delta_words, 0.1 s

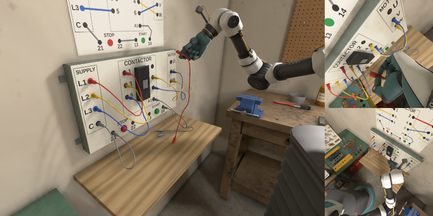R 76 100 785, -74 41 -54, -16 67 72, 1, tips 18 34 106, 19 57 107, 6 45 63, -10 43 56, -22 42 50. Base. Camera 549, -1 41 91, 100 2 0

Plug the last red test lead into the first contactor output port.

R right 0 close 1t501507497i501494496m500500501r500500500l501499501 B500500500
